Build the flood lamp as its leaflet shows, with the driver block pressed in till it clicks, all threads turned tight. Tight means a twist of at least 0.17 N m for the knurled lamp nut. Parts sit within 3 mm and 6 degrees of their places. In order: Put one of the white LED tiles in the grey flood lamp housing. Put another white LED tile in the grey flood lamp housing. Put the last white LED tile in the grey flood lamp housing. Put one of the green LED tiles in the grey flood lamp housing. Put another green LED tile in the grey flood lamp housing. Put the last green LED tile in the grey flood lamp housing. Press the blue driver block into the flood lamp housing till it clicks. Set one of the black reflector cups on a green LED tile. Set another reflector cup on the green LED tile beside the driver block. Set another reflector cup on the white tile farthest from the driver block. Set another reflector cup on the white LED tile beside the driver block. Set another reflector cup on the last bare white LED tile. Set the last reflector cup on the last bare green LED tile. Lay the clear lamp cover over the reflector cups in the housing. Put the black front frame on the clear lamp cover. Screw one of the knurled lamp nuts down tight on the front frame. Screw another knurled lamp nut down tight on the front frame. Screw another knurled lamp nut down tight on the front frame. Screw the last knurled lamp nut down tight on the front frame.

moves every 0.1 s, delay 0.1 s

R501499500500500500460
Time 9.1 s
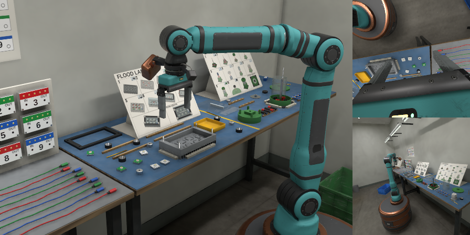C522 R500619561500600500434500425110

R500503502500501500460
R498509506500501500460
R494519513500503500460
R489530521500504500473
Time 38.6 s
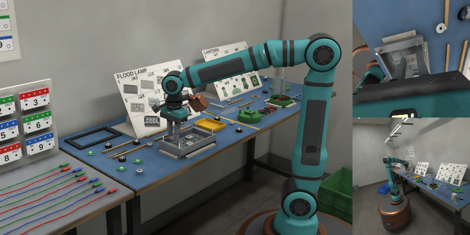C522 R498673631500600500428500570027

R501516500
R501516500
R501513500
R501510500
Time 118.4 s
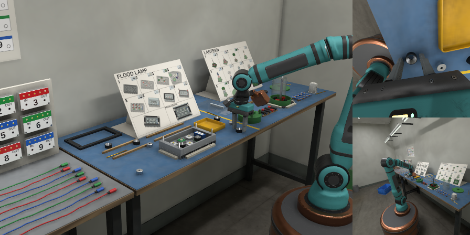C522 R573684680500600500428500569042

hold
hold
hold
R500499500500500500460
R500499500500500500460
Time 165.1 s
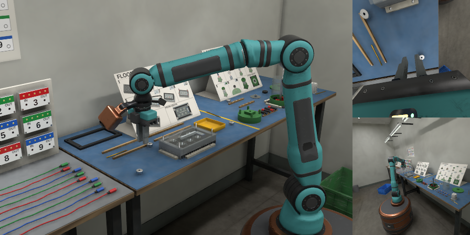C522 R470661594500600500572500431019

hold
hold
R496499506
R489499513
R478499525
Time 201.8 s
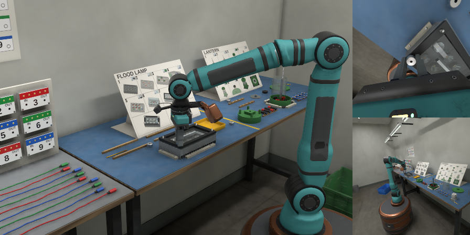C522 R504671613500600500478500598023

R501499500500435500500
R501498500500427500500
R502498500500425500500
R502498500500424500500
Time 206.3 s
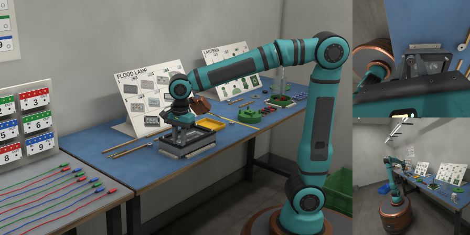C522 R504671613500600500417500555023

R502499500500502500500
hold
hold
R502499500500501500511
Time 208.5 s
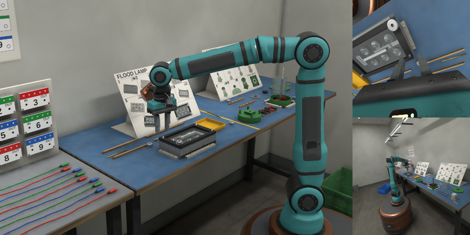C522 R486663628501600500423501437034

R471509525500438501500
R473514523500441501500
R476520521500448501500
R484523515500463501500
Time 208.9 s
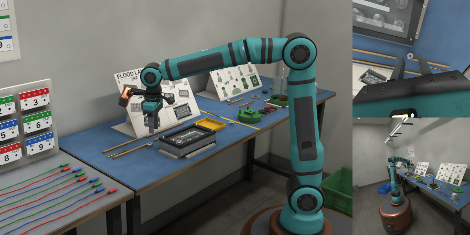C522 R477667635500600500477500403034

R491523509500478501500
R497516504
hold
R501503500500500500500
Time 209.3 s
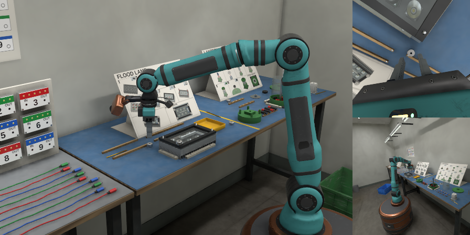C522 R473674638500600500503500400034

R501500500
hold
hold
R501502500500505500503
R501506500500511500500
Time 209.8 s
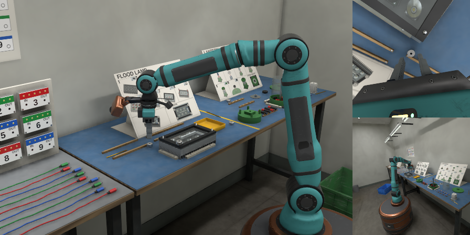C522 R473674638500600500502500400034

R501511500500517500500
R501514500500519500500
R502519500500517500500
R502522500500514501500
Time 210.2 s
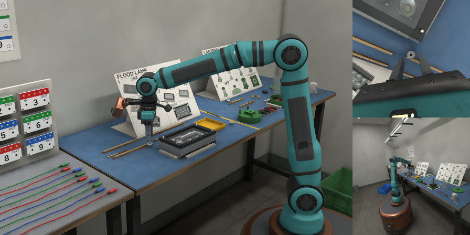C522 R473677638500600500488500401037

R501521500
R501518500
R501511500500502500500
hold
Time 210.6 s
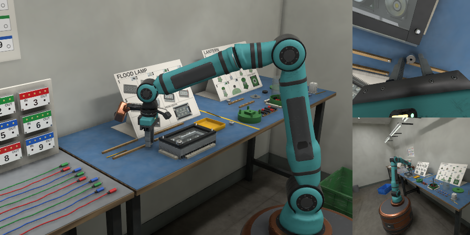C522 R473684638500600500477500403037

hold
hold
hold
R501499500500500500462
hold
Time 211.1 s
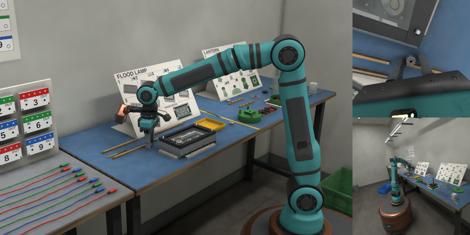C522 R473686638500600500476500403037

hold
hold
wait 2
R500490497
R501479497499499501500
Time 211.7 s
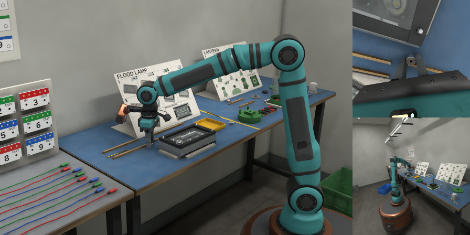C522 R474686639500600501475501403023

R502461498499497501500
R504447500499491502500
R514442507499478501500
R525447514500463500500
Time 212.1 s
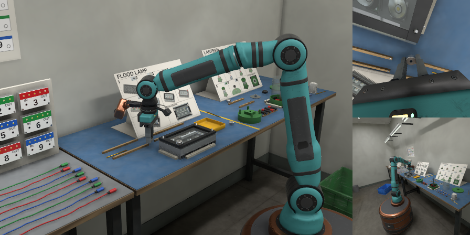C522 R473680638500600500477500403023

R534458519500450500500
R539468521500443500500
R541477522500440500500
R541483522500439499500
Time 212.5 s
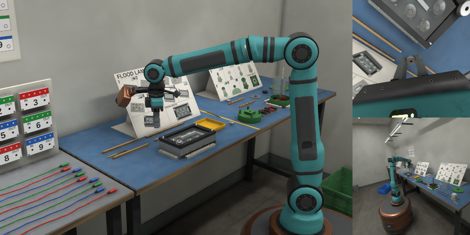C522 R482663643499600500522500403023

R541488522500438499500
R541490522500438499500
R541492521500438500500
R541493522500438500500
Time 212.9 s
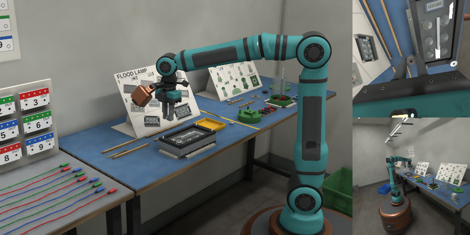C522 R494659649500600500577500436023

R541494522500438500500
R541495522501438499500
R541495522501438499500
R541496521501439499500
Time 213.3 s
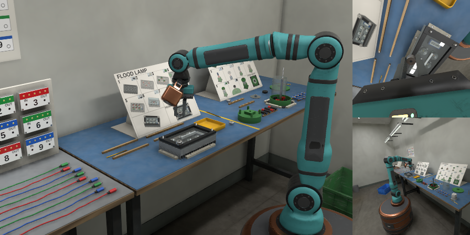C522 R506657656499600500600501497023

R539498521500441500500
R536502519500446500500
R528506515500459500500
R519510510501472499500
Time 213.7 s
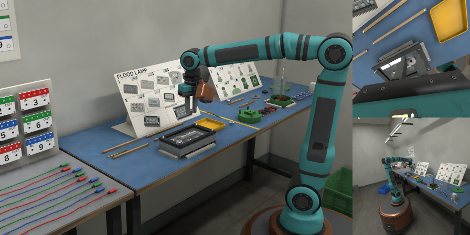C522 R518657662499600499582501557023

R510509505
hold
hold
hold
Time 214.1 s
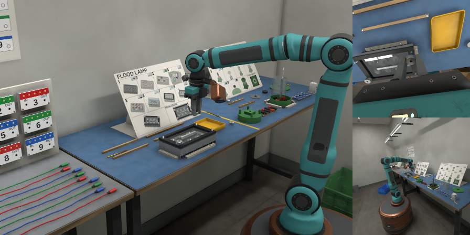C522 R523660665500600500566500575023

hold
R501506499500497500500
R501514499500495500500
R501521499500494500500
R501522499
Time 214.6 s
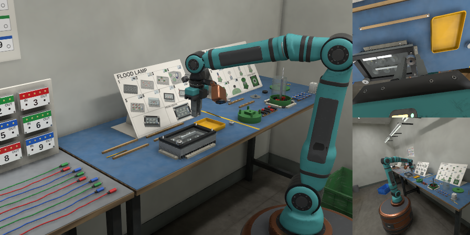C522 R523662665500600500564500577023

R501519499
R502515499500499500500
R501511499
R501508499
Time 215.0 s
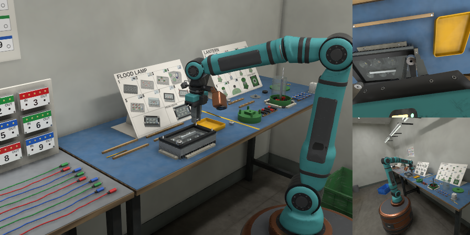C522 R523668665500600500561500579023

R501506499
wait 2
R501500500
R501493500
R501484500
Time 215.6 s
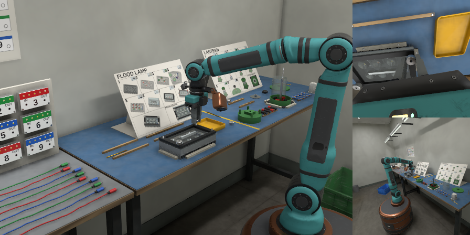C522 R523669665500600500561500579023

R501475499
R502472499
R501476499
R501485500
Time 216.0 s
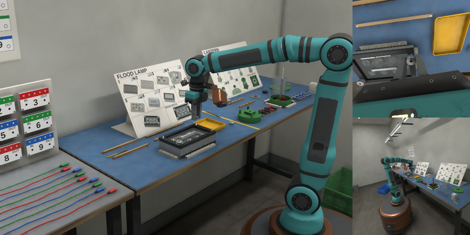C522 R523663665500600500561500579023

hold
hold
hold
hold
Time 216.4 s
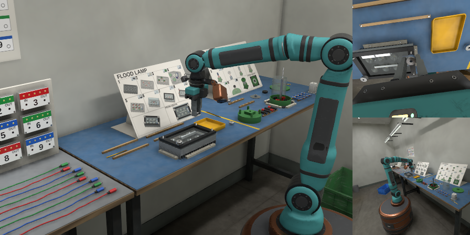C522 R523660665500600500561500579023

R501506499
R501514499
R501520499
R501522500
R501519500500499501500
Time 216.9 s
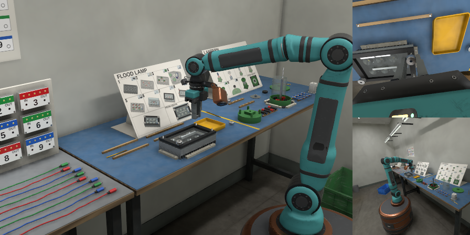C522 R523664665500600500561500579023

R501515500
R501511500
R501508499
R501505499
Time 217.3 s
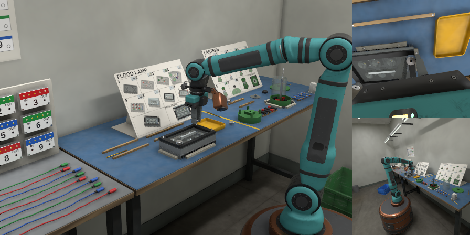C522 R523669665499600500560500580023

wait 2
R501499499
R501493499
R501483499
R501474499
R501472500
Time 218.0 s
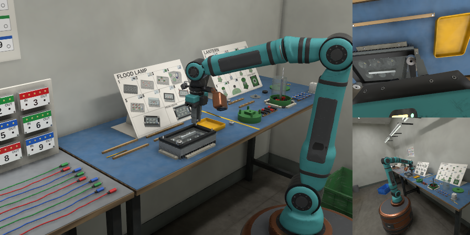C522 R523668665500600500560500580023

R501477500
R501485500
hold
hold
